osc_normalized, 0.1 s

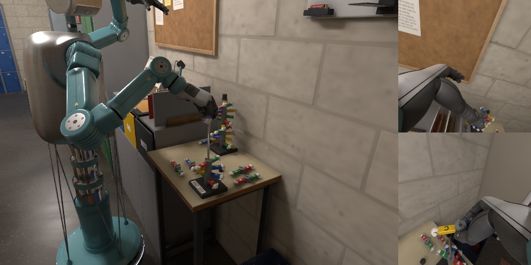R 380 -523 319, 54 20 -82, 35 -94 0, 14, tips 15 25 124, 15 64 125, 7 45 65. L 433 51 666, 31 -78 -55, -92 -39 4, 96, tips 15 12 123, 21 -106 124, 4 -106 125. Base. Camera -58 -1225 595, 45 80 -38, 87 -49 0

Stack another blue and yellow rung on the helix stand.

[0.011, 0.026, -0.003, 0.000, 0.000, 0.007, 1.00, 0.000, 0.000, 0.000, 0.000, 0.000, 0.000, 0.000, 0.000, 0.000, 0.000, 0.000, 0.000, 0.000, 0.000, 0.000, -1.00, 0.000, 0.000, 0.000, 0.000, 0.000, 0.000, 0.000, 0.000, 0.000, 0.000, 0.000, 0.000]
